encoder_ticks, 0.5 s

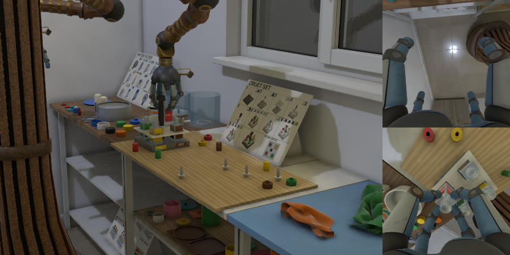R joints 10 80 -118 96 76 -64 -88, 552 88 164, 0 0 -100, -100 1 0, 36, tips 0 -28 178, 27 0 177, 0 27 178, -29 0 177. L joints 21 68 101 131 -66 -97 -21, 111 655 309, 0 0 -100, 66 -75 0, 195, tips 0 110 179, 110 0 179, 0 -110 179, -110 0 179. Torso joints 559. Base. Camera -548 -2062 698, 48 84 -25, 87 -49 0
2162,2961,704,3140,2909,1325,1051,36,0,-28,178,27,0,177,0,27,178,-29,0,177,2282,2822,3192,3535,1294,949,1812,195,0,110,179,110,0,179,0,-110,179,-110,0,179,559,0,0,2048

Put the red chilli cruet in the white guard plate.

2159,2950,699,3128,2900,1331,1048,21,0,-13,170,8,0,167,0,7,168,-9,1,167,2282,2822,3192,3535,1294,949,1812,195,0,110,179,110,0,179,0,-110,179,-110,0,179,559,0,0,2048
